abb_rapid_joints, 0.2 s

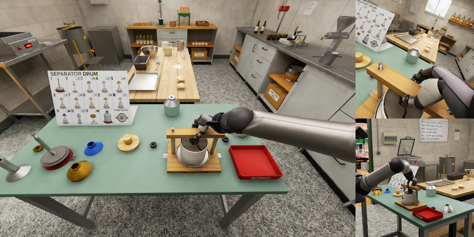R joints 140 49 44 119 -88 -32 75, 487 -40 166, -3 47 -88, 100 7 0, 30, tips 13 18 104, 20 60 105, 5 60 105, -8 34 53. Torso joints 722. Base. Camera 127 11 554, 75 4 -66, 5 -100 0
MoveAbsJ [140.4,49.1,44.3,119.1,-87.7,-31.7,74.7], vmax, fine, tool0;
g_MoveTo 29.7;
Set_thumb [12.6,17.5,104.5];
Set_index [19.6,59.8,105.4];
Set_middle [5.0,59.7,105.1];
Set_ring [-8.3,33.5,52.8];
Set_torso [722.1];
Set_base [0.0,0.0,0.0];

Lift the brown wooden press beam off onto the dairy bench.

MoveAbsJ [140.9,49.3,44.8,118.7,-86.0,-32.5,73.3], vmax, fine, tool0;
g_MoveTo 14.9;
Set_thumb [16.6,54.5,88.2];
Set_index [17.4,38.6,98.4];
Set_middle [4.2,39.3,96.7];
Set_ring [-8.3,33.6,50.8];
Set_base [0.0,0.2,0.0];
